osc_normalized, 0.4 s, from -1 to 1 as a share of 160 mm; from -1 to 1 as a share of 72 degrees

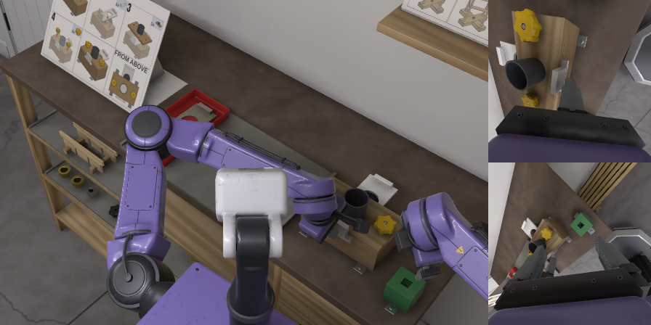R 422 -114 217, 40 15 -91, -62 -68 -38, 94. L 451 71 93, 40 -4 -92, -91 8 -40, 0. Base. Camera -339 -262 1199, 56 39 -73, 58 -81 1

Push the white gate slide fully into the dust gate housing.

[0.000, 0.000, 0.000, 0.000, 0.000, 0.000, -1.00, -0.046, 0.275, 0.356, -0.037, 0.000, 0.113, 1.00, 0.000, 0.000, 0.000]
